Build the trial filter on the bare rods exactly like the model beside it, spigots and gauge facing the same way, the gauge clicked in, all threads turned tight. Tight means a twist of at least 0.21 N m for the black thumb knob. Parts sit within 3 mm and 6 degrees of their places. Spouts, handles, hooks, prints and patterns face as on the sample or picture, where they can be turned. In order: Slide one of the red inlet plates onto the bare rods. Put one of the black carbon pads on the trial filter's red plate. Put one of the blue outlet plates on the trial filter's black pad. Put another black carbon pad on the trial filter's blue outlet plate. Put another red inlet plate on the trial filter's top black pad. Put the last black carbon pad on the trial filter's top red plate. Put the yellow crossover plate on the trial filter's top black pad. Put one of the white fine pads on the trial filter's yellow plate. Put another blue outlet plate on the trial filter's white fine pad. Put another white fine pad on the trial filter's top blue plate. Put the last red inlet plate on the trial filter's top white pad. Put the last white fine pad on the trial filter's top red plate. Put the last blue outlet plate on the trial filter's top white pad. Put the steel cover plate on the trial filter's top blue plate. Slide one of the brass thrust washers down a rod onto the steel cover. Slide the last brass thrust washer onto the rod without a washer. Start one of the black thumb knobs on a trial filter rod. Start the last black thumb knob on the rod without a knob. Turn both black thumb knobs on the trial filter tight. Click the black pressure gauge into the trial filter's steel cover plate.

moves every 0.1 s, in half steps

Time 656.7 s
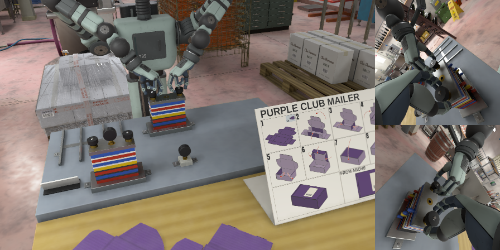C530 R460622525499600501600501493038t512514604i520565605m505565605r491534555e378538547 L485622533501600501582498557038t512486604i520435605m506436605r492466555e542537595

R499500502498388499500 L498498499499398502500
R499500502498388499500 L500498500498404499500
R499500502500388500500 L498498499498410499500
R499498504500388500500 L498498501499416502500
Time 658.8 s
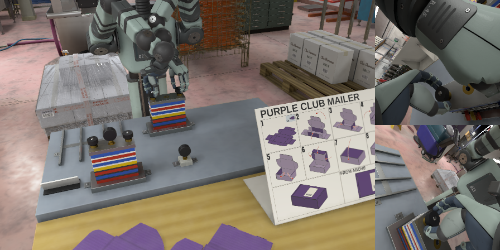C530 R460622525500600500445500584035t513515604i520563605m505564605r491534555e430542551 L485622533501600500436500577036t512485604i520437605m506437605r492466555e494524592

R499498502500504500500i500495500 L499500502500504500500i500504500e512504493
R499498502500506500500t500504500i500495500m500495500 L501498502500504500500t500496500i500504500m500505500e507500498
R499498504500514500500t500503500i500495500m500495500 L499498502500508500500t500496500i500504500m500499500
R499500504500528500500t500503500i500499500m501500500 L499498502500518500500t500501500i500504500
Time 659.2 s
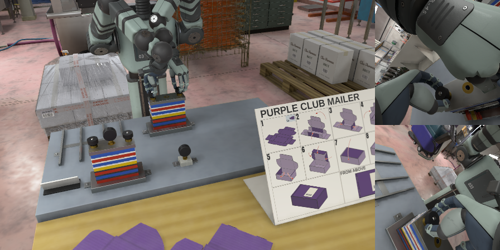C530 R460622525500600500453499588028t512518604i520558606m505559606r491534555e428541549 L485622533501600500441500581028t513481604i520441605m506439605r492466555e496524591

R499500502498562499500i500498499m500499499 L499498502500540500500t500501500i500499500m500501500
R499500502499596498500t501510498i499496498m500496498r500500499 L499500502500560500500t500495499i500502499m500505499
R499500502501610498500t502515496i499492498m499492497r500500497 L499500502500570500500t501489498i500504499m500507499r500500497
R499498502500612500500 L499500502500574500500t501493499i500503500m500504499
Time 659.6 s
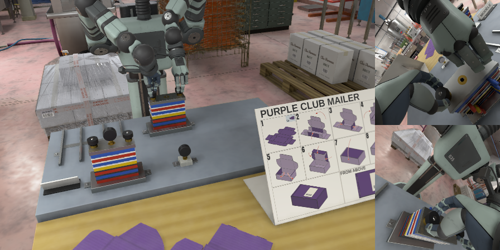C530 R460622525500600500523500597025t512521604i520558605m505559605r491534553e410541542 L485622533500600501483499599027t513481604i520442605m506441605r492466554e509523594

R499498502500612500500t502514496i499491498m500492498 L499500502500578500500t501492499
R499498502500612500500r500500498e390502499 L501500502500582500500t501491498i499503499m500504498r500500498
R499498502500612500500r500500498 L501500502500586500500t501490498i499504499m500505499r500500498
R499500502500612500500r500500498 L501502502501590498500t500488498i499505499m499506499r500500498
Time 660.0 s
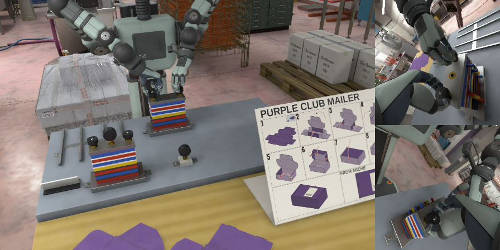C530 R460622525499600500589501546025t512520604i520558605m505559605r491534551e386541542 L485622533500600501545499590026t514480604i519442605m506441605r492466551e533530597

R499498502500612500500r500501498 L501500502501598498500r500500498
R499498502500610500500 L501500502500606500500t500487497i500506499m500507498r500500498e546548478
R500500500498608499500 L502502501500610500500t500486496i500507498r500500498
R499500502498604499500r500501498 L502502501498612499500t499485496i499508498m500508497r500499498
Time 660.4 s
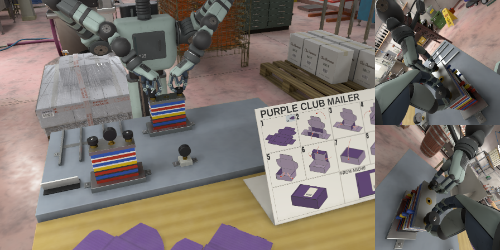C530 R460622525500600500594501465025t512520604i520558605m505558605r491535549e379536549 L485622533500600501595500530025t514479604i520442605m505441605r492466549e543539593

R499500502500596500500 L501502502498614499500i499508498
R499500502500590500500 L499500502501614498500
R499500502500586500500 L499500502501614498500r500499499
R499500502500582500500 L499500502501612498500
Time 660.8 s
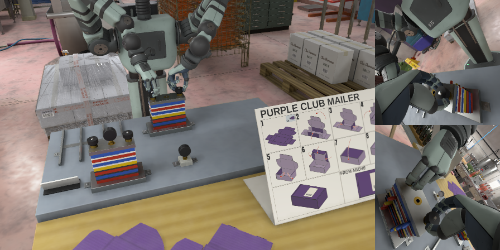C530 R460622525500600500551500414025t513520604i520558605m505559605r491535547e396526558 L485622533500600501585501447025t512479604i520442605m505441605r492465547e531541580

R499500504499578502500 L499500502499612498500
R499500504500576500500 L498500501499614498500
R499502504502574501500 L498498501501614498500
R499500504502566501500 L498498501501606498500
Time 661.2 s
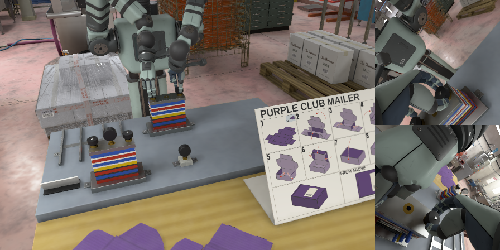C530 R460622525499600500498500400025t513520604i520558605m505558605r491535547e416523568 L485622533500600501515501401025t512479604i520442605m505441605r492464547e506541571

R499500504500540500500 L497498503500566500500
R499500504500514500500 L497498503500522500500
hold
hold
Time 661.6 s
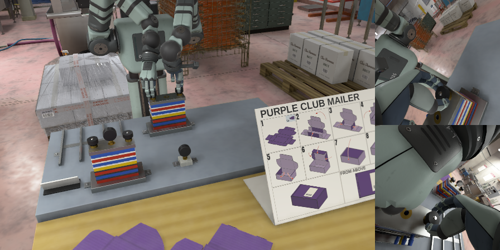C530 R460622525499600500485500401025t513521604i520558605m505558605r491535547e421524570 L485622533500600501495501400025t512479604i520442605m505441605r492464547e496541570

Rt501507499i499496499m500496499 L499498504498496499500t500493498i499504499m500504499
R499500504501496498500t500499500i500499500m500499500 Lt500499500i500500501m500501500
Ri500501500m500501500 L499498502500496500500t500501500i500499500m500499500
R499500504500496500500t500499500 L498498501500492500500i500499500
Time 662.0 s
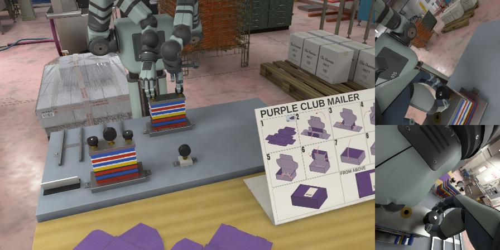C530 R460622525500600500487500401028t513519604i520560605m506560605r491535547e421524569 L485622533500600501499501400028t512481605i520441606m505440605r492464547e497541570

R501502502500490500500t500499500i500501500m500501500 L499500502500484500500t500501500i500499500m500499500
R501500502500482500500m500501500 L499500502500472500500i500499500m500499500
R499500502500460500500t500496500i500504500m500504500 L499500502500438500500t500505500i500495500m500495500
R499500502500438500500t500497500m500504500e432498468 L501500502500404500500m500496500r500501504
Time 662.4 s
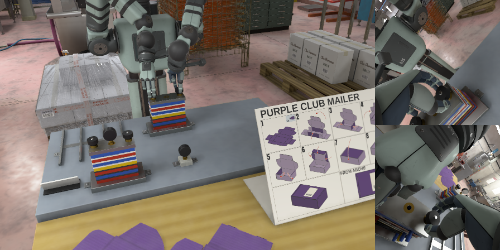C530 R460622525500600500510500401033t513517604i520562605m506562605r491535547e416523568 L485622533501600501534500406034t512484605i520438605m505437605r492464547e506542570

R501498502500430500500t500497500r500499502 L501500502499390502500
R499498502500426500500r500499504 L501500502499386502500t501501500r500500505
R499498502500422500500t500498500r500498505 L499498504500388500500r500501505e606502552
R498498501500420500500r500499505 L499498504500388500500
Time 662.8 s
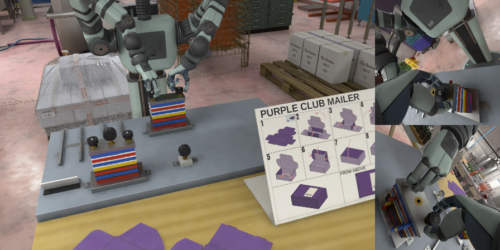C530 R460622525499600501563501422037t513515604i520564605m506565605r491534552e397526559 L485622533501600501594500465038t513486604i520436605m505436605r492466553e530542579

R496498501500414500500r500500504 L499498502500388500500r500501503
R498498501500408500500 L498498499500388500500
R498498499500402500500r500500502 L496498499498388499500
R498498499498394499500 L498498499498390499500
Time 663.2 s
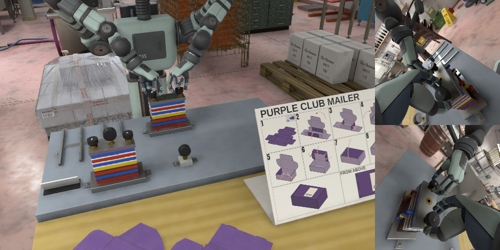C530 R460622525499600501598501483038t513514604i520564605m506565605r491534555e380535550 L485622533501600501587499549038t513486604i520436605m505436605r492466555e543539593

R498498501498390499500 L500498500500394500500
R498500501500388500500 L498498499500396500500
R499500502500388500500 L498498501498404499500
R499500502500388500500 L498498501498410501500e414458487
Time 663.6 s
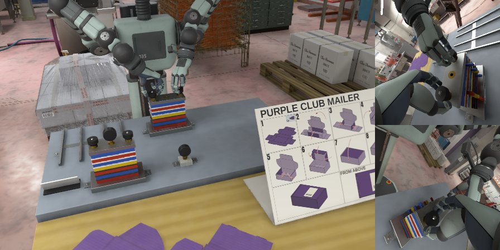C530 R460622525500600500578500563038t513514604i520564605m506565605r491534556e387540543 L485622533501600501530499595038t513486604i520436605m505436605r492466555e533530596

R499500504500388500500 L498498501499416502500
R499498504500386500500 L498498501499418502500
R499498504499388502500 L498498501498422499500
R498500506499388502500 L497498503500426500500
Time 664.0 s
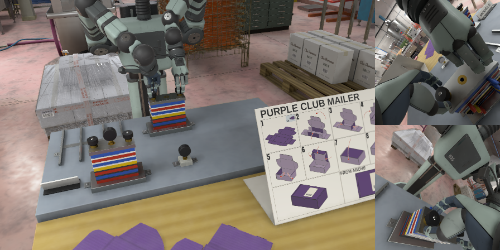C530 R460622525500600500502500600038t513514604i520564605m506565605r491534556e410542542 L485622533501600501470500595038t513486604i520436605m505436605r492466555e510524593

R499500504500388500500 L499498504499428502500
R499498502500396500500 L499498502499434502500
R499498502499436502500 L499498502500460500500
L499500504500486500500
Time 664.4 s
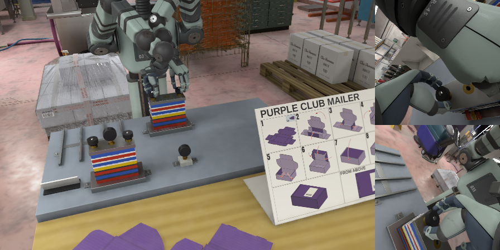C530 R460622525500600500444500583038t513514604i520564605m506565605r491534556e430542551 L485622533500600501436500577038t513486604i520436605m505436605r492466555e496524591

R499498502500498500500 L498500501
hold
Rt500501501i499498500m500498500 Lt500498500i500502500m500502500
R499500504500502500500t500504501i499495500m500495500 Lt500495500i500505500m500505500
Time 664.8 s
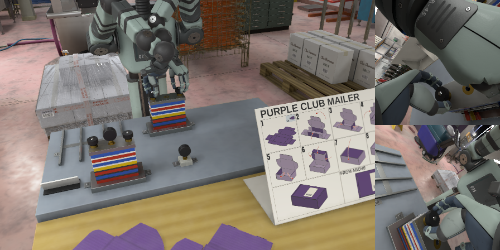C530 R460622525500600500444500583037t513514604i520563605m506564605r491534556e430542551 L485622533500600501436500577036t513485605i520436605m505437605r492466555e495524591

Rt500505500m500495500 Lt500495500i500505500m500505500
R499500502500502500500t500505500i500495500m500495500 L499500502500502500500t500495500i500505500m500505500
R499500502500504500500t500505500i500495500m500495500 Lt500496500i500505500m500501500
R499498502500504500500t500505500i500497500m500499500 L499500504500502500500t500496500i500503500
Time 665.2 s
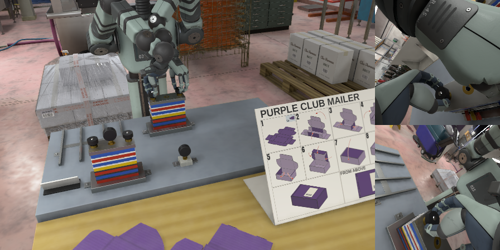C530 R460622525500600501446499584027t513519605i520558606m506559606r491534556e430542550 L485622533500600501437500578028t513481605i520441606m505439606r492466555e496524591

R499498502500506500500t500507498i500496499m500496498r500500499 L499498504500504500500t500493498i499504499m500505498r500500499
R499500502500514500500t501516496i499493498m499492497r500500498 L499498502500510500500t501486496i499508498m500510497r500500498
R499500502498528499500t502522493i499489497m499488496r500500497 L499500502500518500500t501486496r500500497
R499498502498562499500 L499498502500538500500t501485496i499509498m500510497
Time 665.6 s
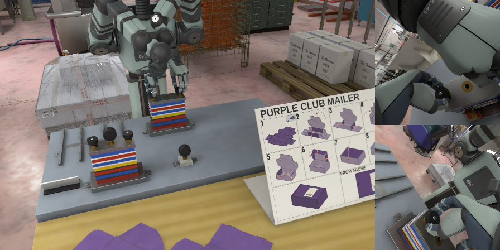C530 R460622525500600500462500593024t512521604i520558605m505558605r491534553e426542548 L485622533500600501446499584025t513479604i520442605m505441605r492466553e498524591

R499498502500596500500t503522493i498487497m500488496r500500498 L499498502500560500500m500509497r500500498
R498498501501612498500r500500498 L499500502500572500500t500485496r500500498
R498498501501612498500r500500498 L499500502500574500500r500500498e606516508
R499498502500612500500 L501500502500576500500
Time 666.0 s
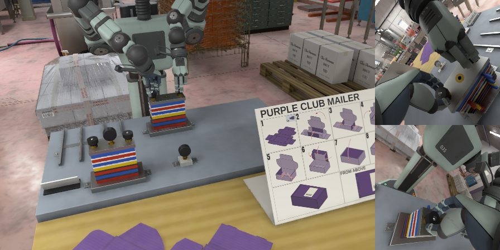C530 R460622525500600501543500590024t512521604i520557606m505558605r491534551e404541541 L485622533500600501498499600025t514479604i520443605m505442605r492466551e516525594

R499498502500614500500i499488496r500501498e393496502 L501500502500582500500r500500498
R499498502498612499500 L501500502500586500500t500483496r500500498
R499500502500610500500 L502502501500590500500t500481494i498509497m500509497r500500498
R499500502500612500500r500501498 L502502501498598499500t499483496i499508498m500508498r500499498
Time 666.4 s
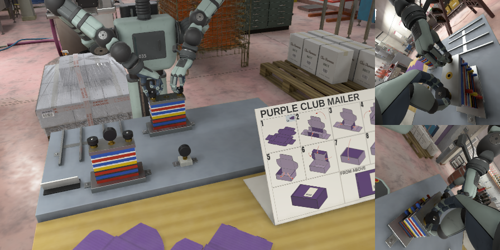C530 R460623525500600501597500525024t512521604i520557605m505557605r491535549e383539544 L484622533500600501560499580024t514479604i520443605m505442605r492466549e538533596

R499500502500612500500 L502500501498606499500t499481494i499509497m500509497
R499500502500606500500e499472531 L504502501501610498500t500479493i499510497m500510497
R499500502500602500500t505523493r500501499 L502502501501612498500t500478493m500511496r499499499
R499500502499596502500 L502500501500614500500i498511497
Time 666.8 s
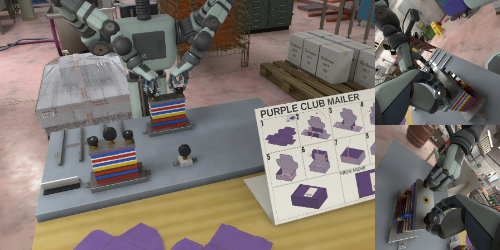C530 R460622525500600501586500448024t511521604i521557605m505558605r491536547e382533551 L485622533500600501600500509024t514479604i521443605m505442605r491465547e541540590

R499500502499592502500 L502500501500614500500t499479493r500499499
R499500502500586500500 L500500500501614498500
R499500504500582500500t506523493 L499500502501614498500
R499500502500578500500 L498500501501612498500
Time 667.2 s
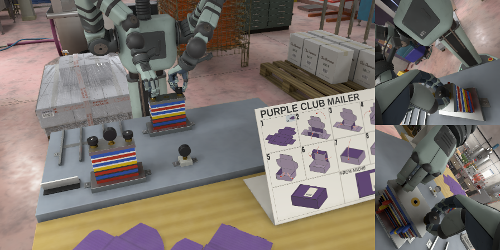C530 R460622525500600500538500408024t511521604i521557605m506558605r491536547e402524562 L485622533499600501571501430024t514478604i520442605m505441605r492464546e526542576

R499502502500576500500 L498500501499614498500
R499500504500574500500t507523493 L498498501499614498500
R499500504500566500500e564512515 L498498501501606496500
R499500504500542500500t508523492 L497498503501566496500t497482494i499510497m500510496
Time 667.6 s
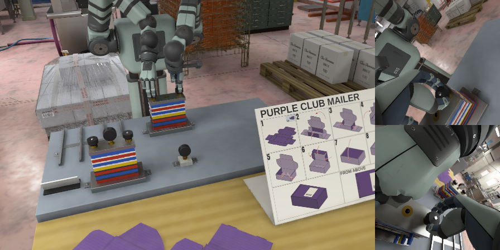C530 R460622525499600500489500401024t510521604i521557605m506558605r491536547e420524569 L485622533501600501500501400024t515478604i520443605m505442605r492464546e500542570

Lt497479493i499511497m500511496
hold
Rt510523492
Rt508517495i498491498m499491497 Lt497484495i499508498m500508497
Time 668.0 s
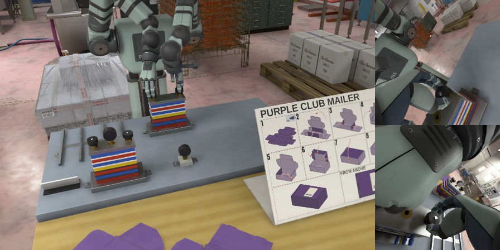C530 R460622525499600500486500401024t511521604i521557605m506558605r491536547e421525569 L485622533501600501497501400023t515479604i521443605m505442605r492464546e496541570

Rt503506499i499497499m500497499 Lt499495499i499503499m500503499
R499500502501498498500t499500500i500500499m500501500 L499498502500498500500t500501500i500499500m500499500
Rt499499500i500501500 L499498502499496502500
R499500504500498500500t500499500 L499498502500496500500i500499500m500499500
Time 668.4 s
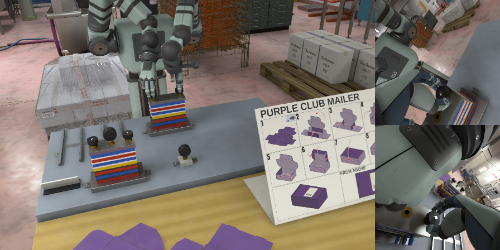C530 R460622525500600500487500401027t510519604i521559605m506560606r491536547e420524569 L485622533500600501499501400027t516481604i521441605m505440605r492464546e497541570

Ri500501500m500501500 L499498502500496500500t499500500m500499500
R499500502500496500500t501497500i500502500m500502500 L499500502500494500500t499502500i500497500m500497500
R499500502500488500500t501494500i499507500m500506500r500499502 L499500502498484499500t498506500i500495500m500494500r500501503
R499500502500478500500t502495500r500499504 L499498502498468499500t498506500m500495500r500502505
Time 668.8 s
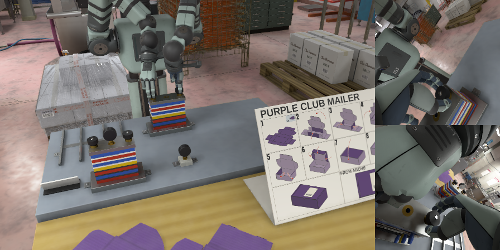C530 R460623525500600500494500400035t511516604i521563605m506564606r491536548e419524569 L485622533501600500509500400035t515484604i521437605m505436605r492465548e499541570

R499498502500460500500i499503500m499503500r500499504 L499500504500438500500t498504500m500498500r500502507
R499498502500440500500m499500500r500499505 L501502502499410502500i499499500
R500498500500430500500r500499504 L501500502499400502500t499500500r500500504
R500498500500428500500t501500500r500499504 L499498502500396500500
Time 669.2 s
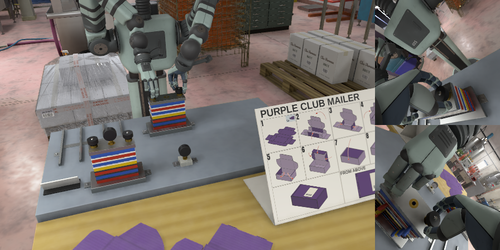C530 R460622525499600501539501408038t512514604i520565605m505565606r491534554e407523564 L485623533500600500569500428038t513487604i520436605m505435605r492466554e518542573

R498498501500428500500 L499498502500396500500e597502545
R497498503500426500500 L499498502500398500500
R499498502499422498500 L499500502500398500500
R499498502498420499500 L498500501499396502500
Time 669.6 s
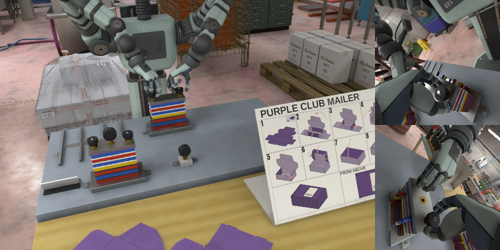C530 R460623525500600501583500444038t513514604i520565605m505565606r491534556e387529554 L485623533501600501600499499038t513486604i520436605m505435605r492466555e537541585

R498500501500418500500 L498498501499396502500
R498498501500416500500 L499498502498398499500
R498498501498414499500 L498498499498396499500
R498498501498412499500 L498498499500396500500e476470518
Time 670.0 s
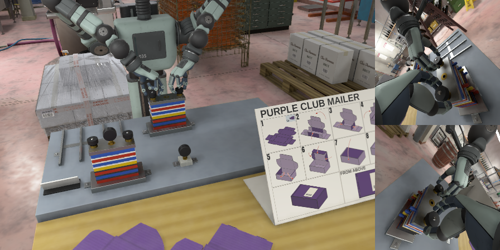C530 R460622525500600500600500505038t513514604i520565605m505565606r491534556e379537548 L485622533500600501571499571038t513486604i520436605m505435605r492466555e542537596

R498500501500410500500 L498498499500398500500
R499500502500410500500 L498498499500396500500e423458486
R499500502500410500500 L498498501500398500500e420474468
R499500502499414502500 L498498501498404499500e407480462
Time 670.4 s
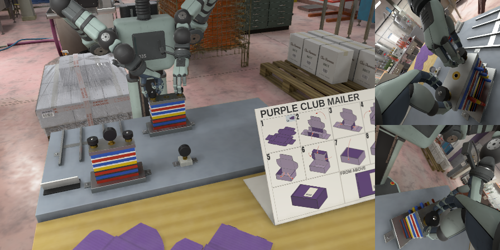C530 R460623525500600500574500567038t513514604i520565605m505565606r491534556e388541542 L485622533501600501502499600038t513486604i520436605m505435605r492466555e528529593

R499500502499444502500 L499498502498438501500
R499498504500480500500 L499498502498476501500
hold
hold
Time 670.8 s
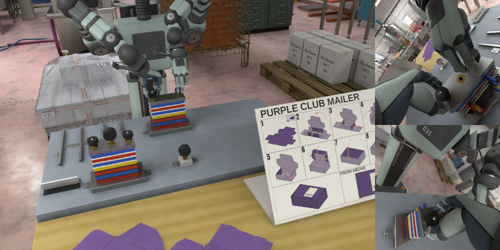C530 R460622525500600500561500579038t513514604i520565605m505565606r491534556e394541541 L485622533500600500483500598038t513486604i520436605m505435605r492466555e518527591

hold
hold
hold
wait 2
Rt500503500i500497500m500496499 L501500502500502500500t499497500i500503500m500503500
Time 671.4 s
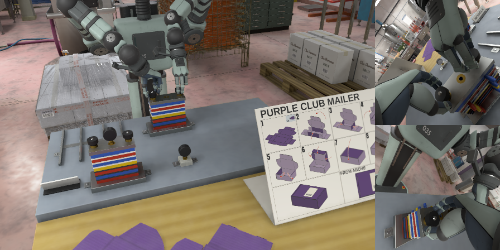C530 R460622525500600500562500579038t513514604i520565605m505565606r491534556e394541541 L485622533500600500483500599038t513486604i520436605m505435605r492466555e518527591

R499500502500502500500t500505500i500495500m500494499 Lt499495500i500505500m500505500
Ri500495500 L499500502500502500500t500495500i500505500m500505500
Rt500504500i500495500m500496500 L499498502500502500500t500495500i500505500m500505500
R499498502500502500500t500504500i500495500m500501500 L499498502500504500500t500496500i500505500m500505500
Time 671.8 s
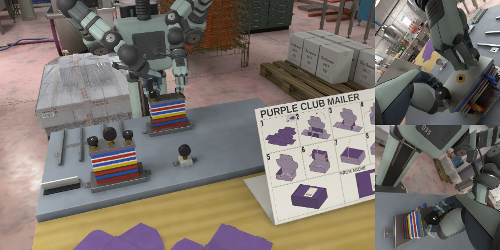C530 R460623525500600500562500578029t513518604i520560605m505560605r491534556e394541541 L485623533500600500484500599029t513482605i520441605m505440605r492466555e519527591

Rt500504500i499500500 L499498502500506500500t500501500i500505500m500501500
R499498502500506500500i499498499m500498499 L499500502500514500500t500492498i500504499m500504498
R499498502500514500500t501511497i499493498m500493498r500500498 L499500502500526500500t501483496i499507498m500507497r500500498
R501498502500524500500t502519494i499488497m500489497 L501500504500550500500t502479494i499508497m500508497
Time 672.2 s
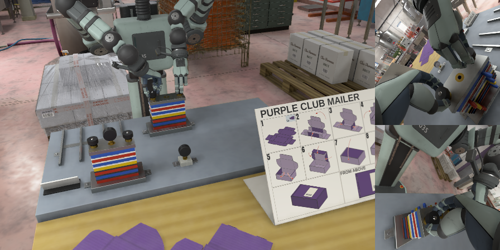C530 R460623525500600501567500574027t512520604i520559605m505560605r491534555e393541541 L485623533500600501496499600026t513481604i520443605m505442605r492466555e524528592

R499498502500534500500t502517495m500491498r500500497 L501500504500570500500t501483496m500507498r500500497
R501498502498538499500t503513496i499492498m500493498 L501500502500580500500t499482495i499509498m500508498
R501498502498540499500t504516496i499492498m500493498r500500498 L499500502500582500500t496481494i499511497m500508497r500500498
R499498502500540500500t506518495i498491498m499492498r500500498e470502504 L499500502500582500500t495480494i499512497m500509497r500500498
